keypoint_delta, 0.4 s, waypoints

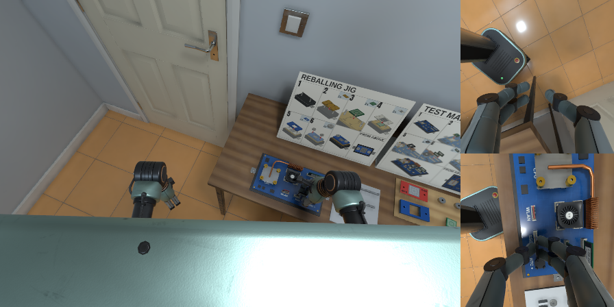R 278 799 215, -13 98 13, 39 -7 92, 0, tips 0 -9 144, 12 7 146, -12 6 146. L -224 790 199, -3 100 -3, -62 1 78, 24, tips 0 21 145, 12 -20 147, -12 -20 146. Base. Camera 872, 0 90 44, 100 0 0

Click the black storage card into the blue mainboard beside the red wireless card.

R500506501499499501499499501t500512494i500488494m500487493 L500500500498500503503500496t500500500i500500500m500500500 B500500500
